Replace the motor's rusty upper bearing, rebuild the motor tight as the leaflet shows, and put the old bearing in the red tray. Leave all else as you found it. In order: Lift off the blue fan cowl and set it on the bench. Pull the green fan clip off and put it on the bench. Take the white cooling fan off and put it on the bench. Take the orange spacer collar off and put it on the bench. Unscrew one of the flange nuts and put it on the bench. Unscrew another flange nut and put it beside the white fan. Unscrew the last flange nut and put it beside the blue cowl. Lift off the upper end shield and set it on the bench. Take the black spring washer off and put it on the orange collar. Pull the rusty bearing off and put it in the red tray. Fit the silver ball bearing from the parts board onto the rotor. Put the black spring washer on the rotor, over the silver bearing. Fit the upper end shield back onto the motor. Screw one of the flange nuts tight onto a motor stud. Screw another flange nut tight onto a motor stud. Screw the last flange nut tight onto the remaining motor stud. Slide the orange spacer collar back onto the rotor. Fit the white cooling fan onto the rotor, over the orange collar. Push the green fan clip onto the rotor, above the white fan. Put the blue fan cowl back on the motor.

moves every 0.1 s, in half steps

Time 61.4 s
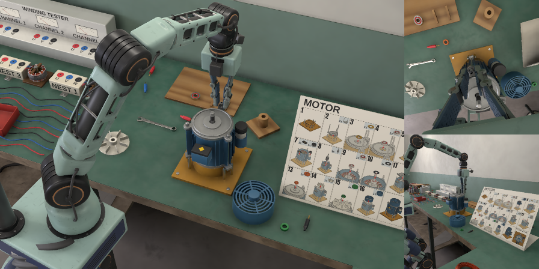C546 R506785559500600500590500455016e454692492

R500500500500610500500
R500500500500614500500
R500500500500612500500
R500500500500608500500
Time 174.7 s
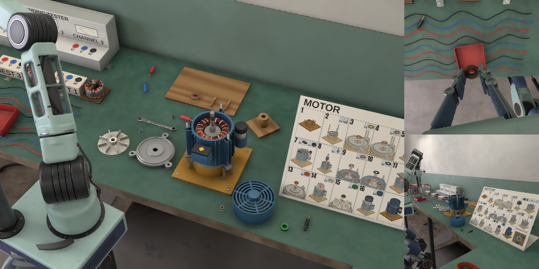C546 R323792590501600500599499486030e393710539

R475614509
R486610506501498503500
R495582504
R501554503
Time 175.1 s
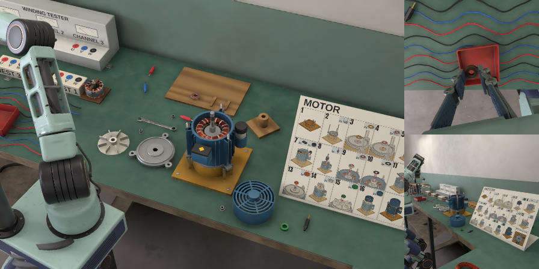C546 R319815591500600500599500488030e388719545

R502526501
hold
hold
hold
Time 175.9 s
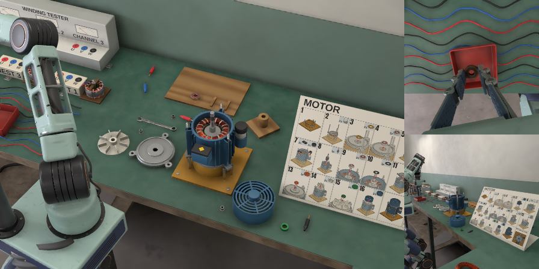C546 R322820589500600501599500488030e391718544

R511544492e508514511
R504550497
R500542500
R498524499500500500510
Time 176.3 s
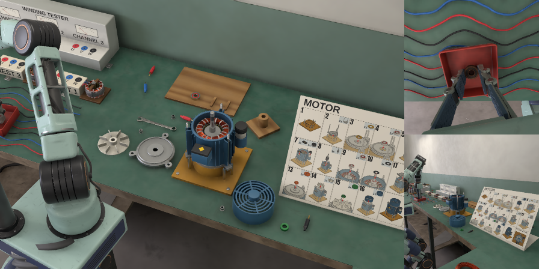C546 R324830588500600500599500488030e391721547

R500510500500500500508
R500504500
hold
hold
hold
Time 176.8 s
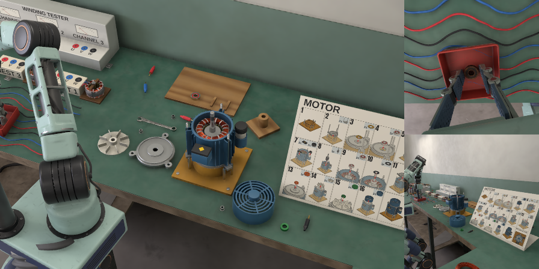C546 R324831588500600500599500488038e391722547

R500480500
R500452500
R502416501
R506390501
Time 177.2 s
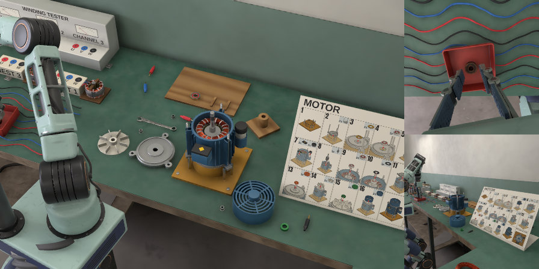C546 R324821588500600500599500488038e392717544

R517378502500502500500e525454470
R532380504500506500508e533454468
R556392510498510499500e541454465
R579406513498514499500e549456463
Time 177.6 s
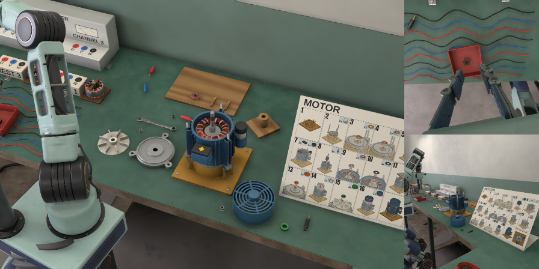C546 R331795589500600501599501484043e400706536

R601436515498518499500e558460463
R614462516498522499500e560464464
R621482519500524500500e559470466
R625494521500524500500
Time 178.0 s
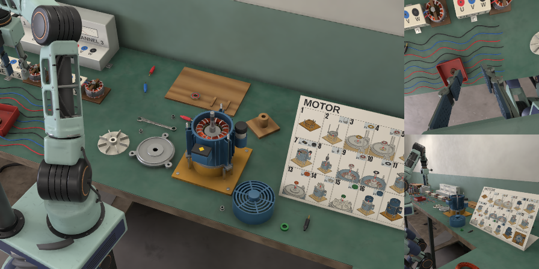C546 R355785593499600501595501468046e413698528

R627500520498524499500
R626500519498524499500
R624500519499522497500
R627500518501522498500
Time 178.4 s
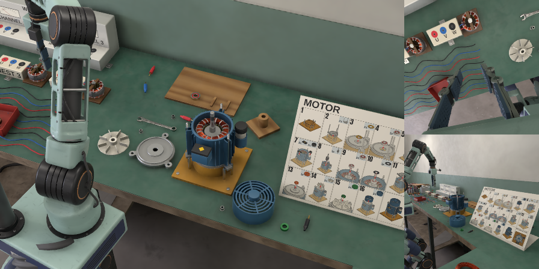C546 R383785598499600500588501452046e423694522

R627502518500524500500
R624500519500524500500e541504490
R623500520499522497500
R626500519499522497500
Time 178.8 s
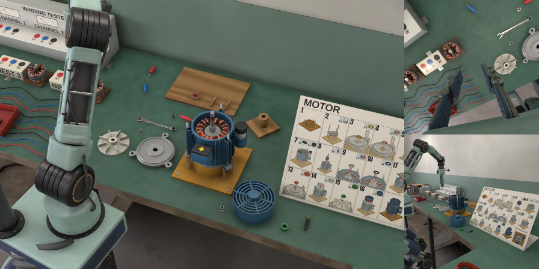C546 R411785602499600500578501437046e432695519

R626500519500524500500
R626502519500524500500
R626500519501522498500
R624500519499522497500
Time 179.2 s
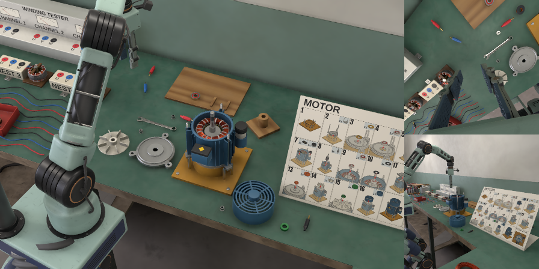C546 R439785607499600501565501424046e440698520

R624500519501524498500
R623506520501524498500e546538520
R622518518501522498500
R618536517500522500500
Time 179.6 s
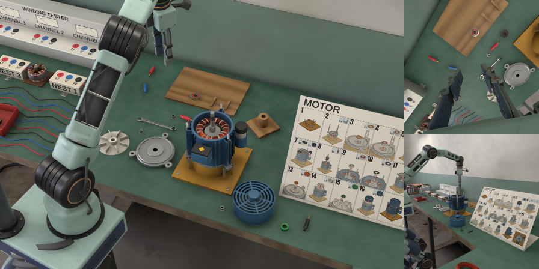C546 R466786611499600500551501414046e450707525

R600564517500518500500
R577590514501514498500
R550608508502510496500
R529614504501506498500
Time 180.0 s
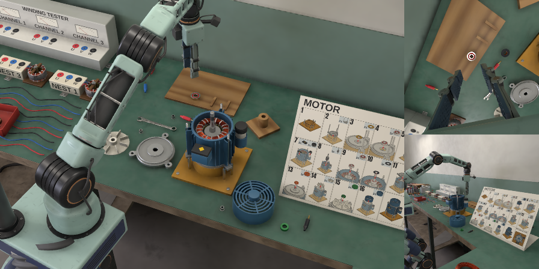C546 R484804614499600500541501409046e458719532

R512592502
R504560502e513520505
R500528500
R500508500
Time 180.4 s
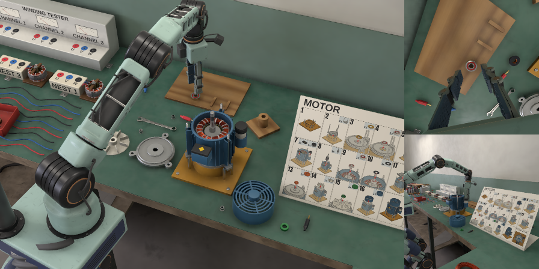C546 R486819614499600500540500408046e461724534

hold
hold
R500512500
R500526500
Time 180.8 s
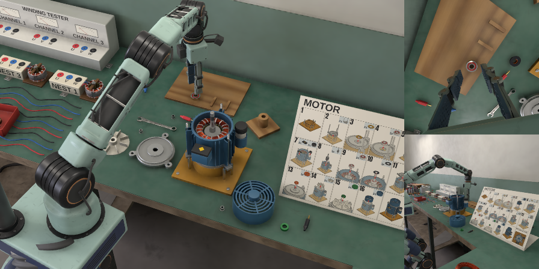C546 R486820615500600501540501408046e461725534

R500540500
R500546500
R500536500
R500522500
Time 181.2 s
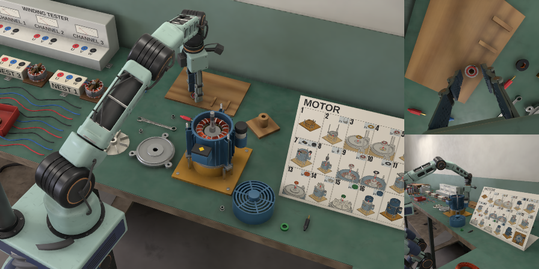C546 R486829615499600500540500408046e462728535

R500510500
R500502500500500500474
hold
R500500500
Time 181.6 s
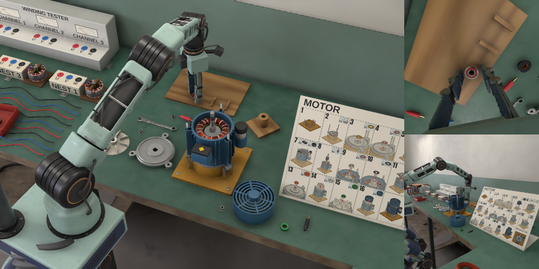C546 R486830615500600500540500408037e462728536

hold
hold
hold
hold
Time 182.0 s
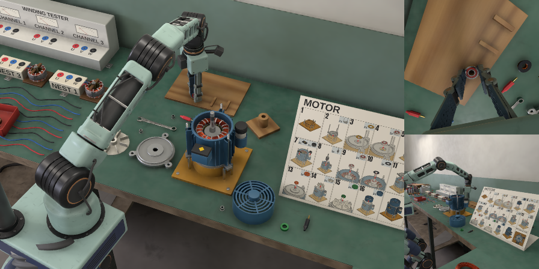C546 R486830615499600500540501408030e462728536

hold
hold
hold
R500480500
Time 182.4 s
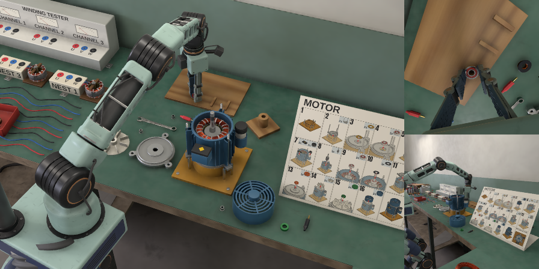C546 R486830614499600500540500408030e463728536

R501456498
R502420496
R501396494
R501382485e490454472
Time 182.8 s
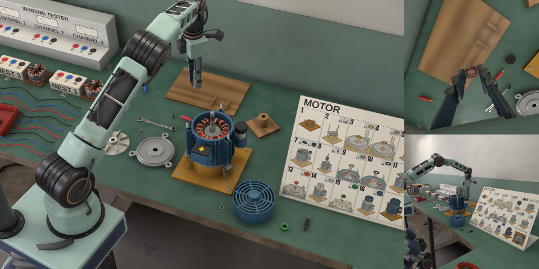C546 R486811613500600501540501408030e460721532

R504382475e491454466
R508384464e489452460
R508390450
R510402435
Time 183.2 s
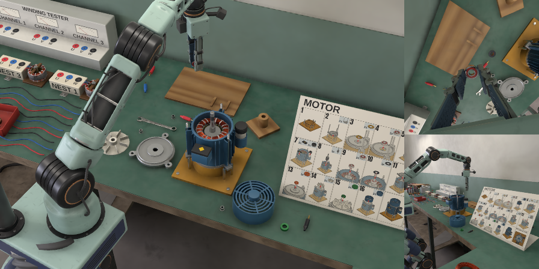C546 R488786604500600501540501408030e458710523

R516414420
R520430404
R519448392
R521468384
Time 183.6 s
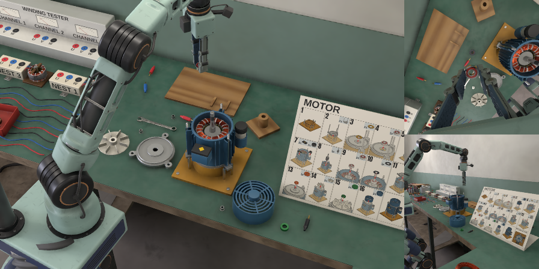C546 R492772583500600501540501408030e453696506

R521482380
R521494380
R522498382
R523500385
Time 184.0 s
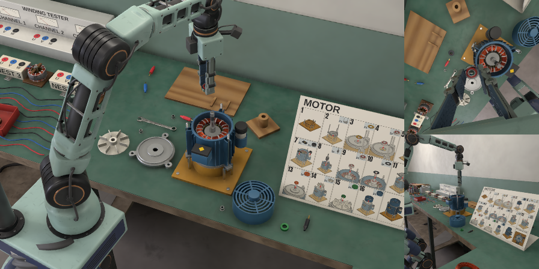C546 R497770557500600501540501408030e444687490

R519504392
R514514423
R507520461
R503516486
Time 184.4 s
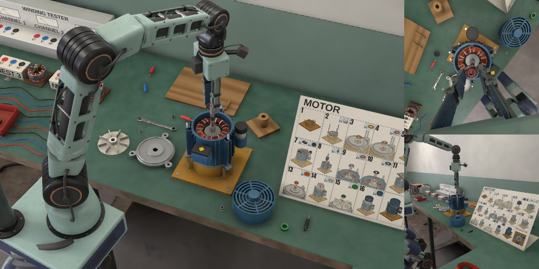C546 R500774542500600501540501408030e438684483

hold
hold
hold
R500508500
R500518500
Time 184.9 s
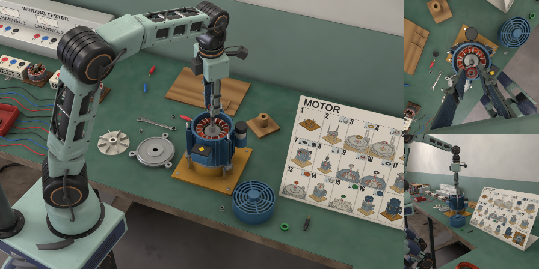C546 R500774542500600500540500408030e438684483

R501522503e512504495
R501522503
R500520500
R498524499
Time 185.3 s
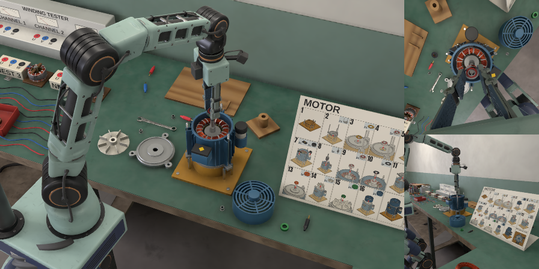C546 R500778542501600500540500408030e439684483

R498524499
hold
hold
R500532500
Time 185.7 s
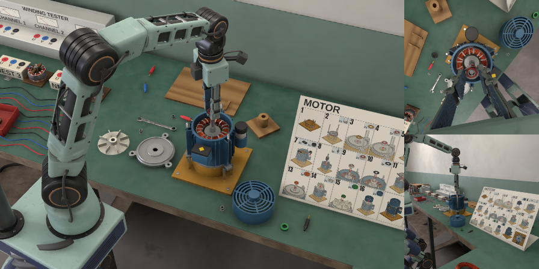C546 R500778542501600501540500408030e439684483

R500544500
R500556500
R498560499
R498560499
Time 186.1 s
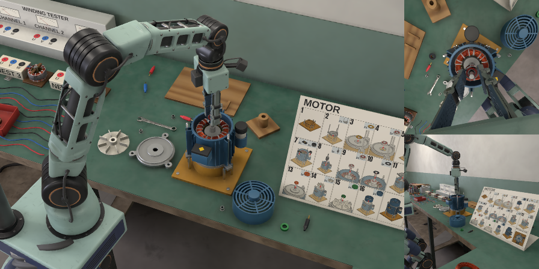C546 R500785542501600501540500408030e441685483

R498560499
R498558499
R498554499
R498542499
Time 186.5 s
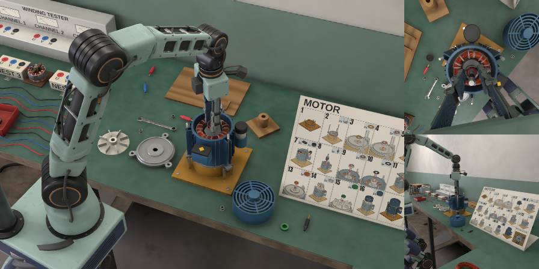C546 R500790542501600501540500408030e443686484

R498536499
hold
R498534499
R498526499
R498516499
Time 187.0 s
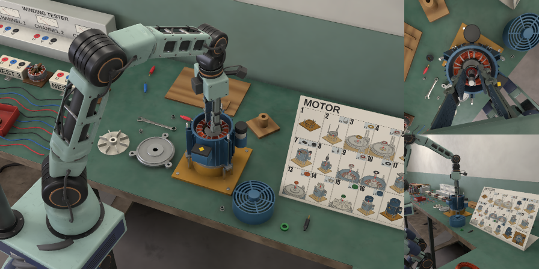C546 R500790542501600501540500408030e443686484

R498506499
R496496498
hold
hold
hold
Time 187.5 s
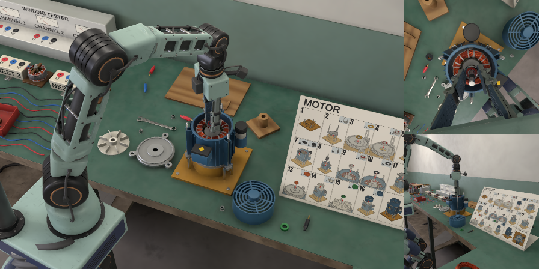C546 R500790542500600500540500408030e443686484

R500500500500500500516
hold
hold
hold
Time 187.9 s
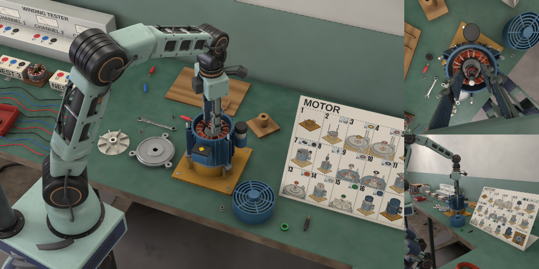C546 R500790542500600500540500408046e443686484

R500498500
R500480500
R500460500
R500438500
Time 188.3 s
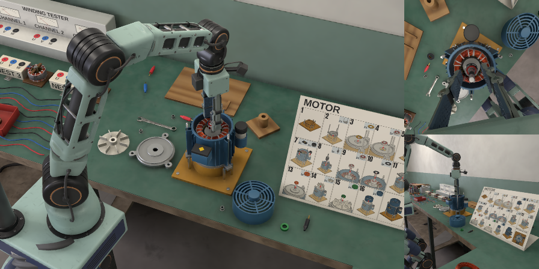C546 R500785542500600500540500408046e441685484

R500426504
R497440523
R492468550
R488498582
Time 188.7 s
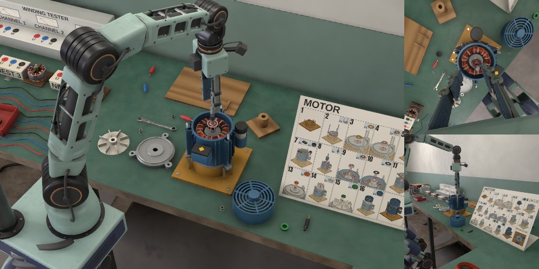C546 R499773548500600500540500408046e440685485

R486518606500500500492
R484540614e559536554
R485560605
R487582588
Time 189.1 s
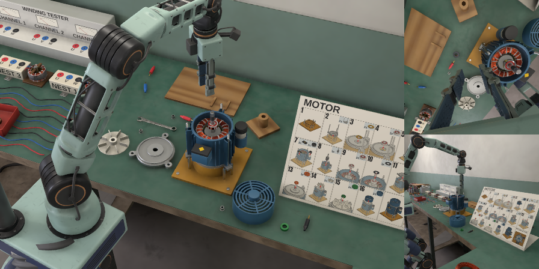C546 R495781571500600500540500408038e452692497

R488598573
R493612555
R495618538
R498620521
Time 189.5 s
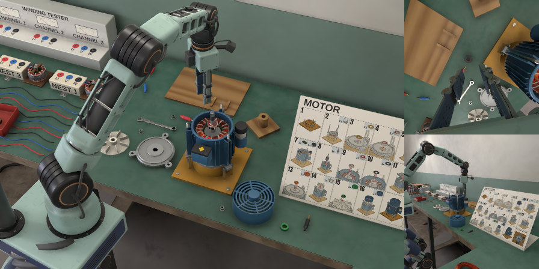C546 R493804584499600500540500408038e460702509

R498614512e532540529
R502590505
R499558502
R498528499
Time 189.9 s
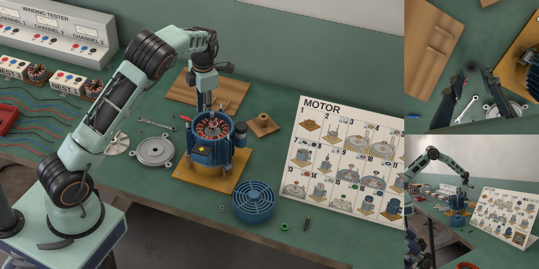C546 R493824586499600500540500408038e465710515

hold
hold
hold
R500514500
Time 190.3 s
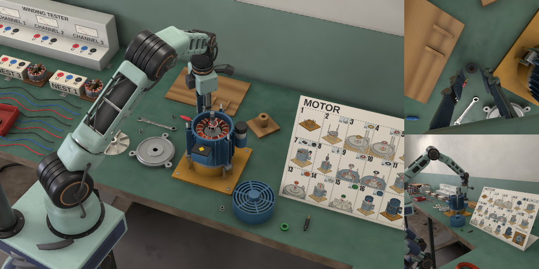C546 R493825585500600501540501408038e465710515

R500528500
R500530500
R502522501
R500512500
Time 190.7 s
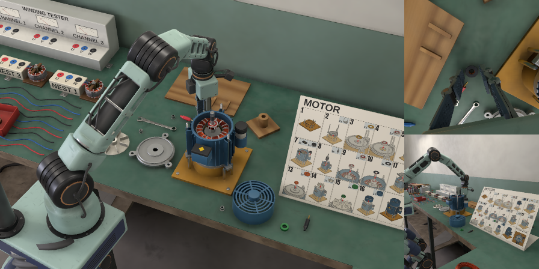C546 R493830585500600500540501408038e466712517

R500504500500500500489
hold
hold
hold
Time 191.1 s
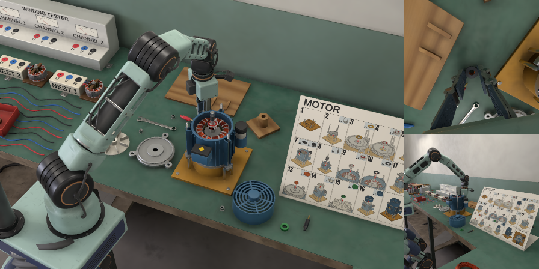C546 R493831585500600500540501408029e467712517

hold
R500500500500500500496
hold
hold
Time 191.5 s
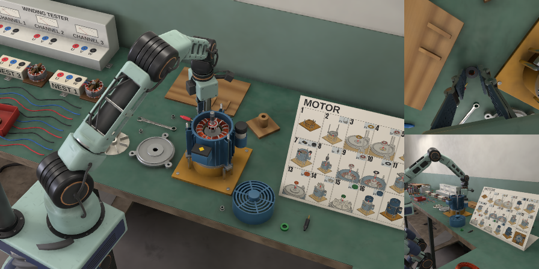C546 R493831585500600500540501408029e467712517

R500480500
R500456500
R501422498
R501394498e477462467
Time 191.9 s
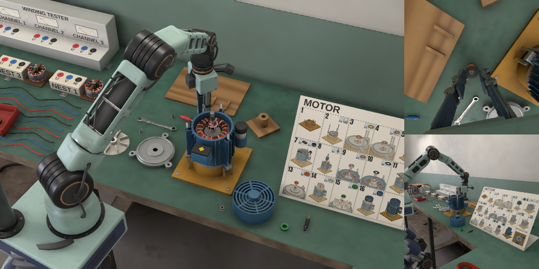C546 R493821585500600501540501408029e464708514

R500380491e474460464
R502380483e471460464
R503382472e469458461
R506390458e469460456
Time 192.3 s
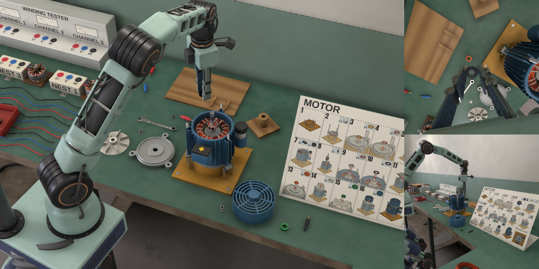C546 R494795582500600501540501408029e457699505

R510400439
R512410422
R514430406
R516448393
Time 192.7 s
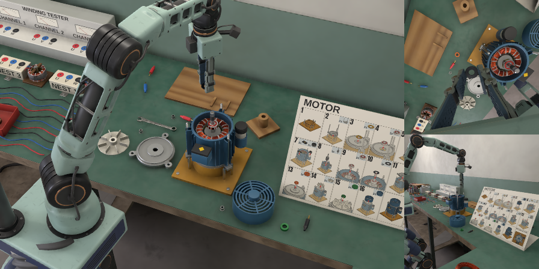C546 R496775565500600501540501408029e448689493

R516472389
R515490395
R512510427
R506522463
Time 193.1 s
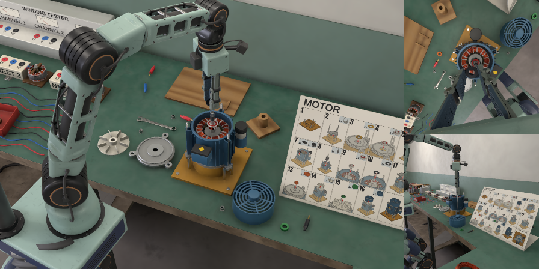C546 R500772544500600501540501408029e438684483

R502518488
hold
hold
hold
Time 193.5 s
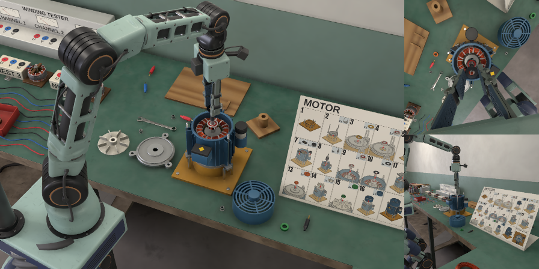C546 R500774542500600500540500408029e438684483

R500510500
R500520500
R500522500
R500516500
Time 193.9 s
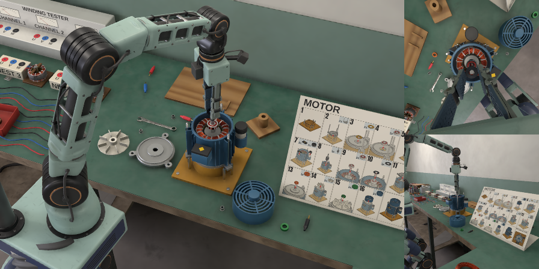C546 R500778542500600500540500408029e439684483

hold
R500502500
hold
hold
R500512500
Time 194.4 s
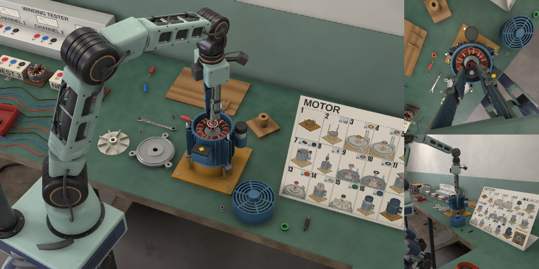C546 R500779542500600500540500408029e439684483

R500526500
R500536500
R500538500
R500530500
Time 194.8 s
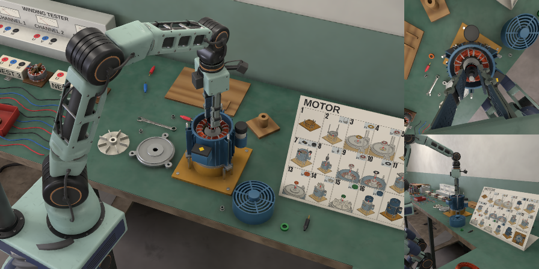C546 R500787542500600500540500408029e442685484

R500520500
hold
R500502500
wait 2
R500502500500500500510
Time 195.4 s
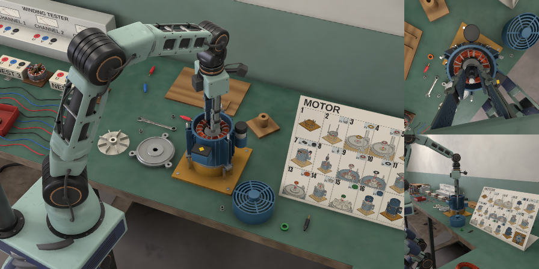C546 R500788542500600500540500408029e442685484

R500502500500500500509
hold
hold
R500488500
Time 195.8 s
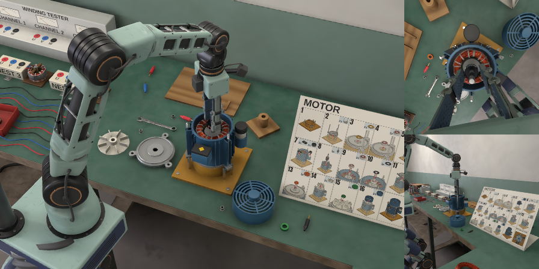C546 R500788542500600500540500408038e442685484

R500470500
R500450500
R500432500
R486436504500502500500
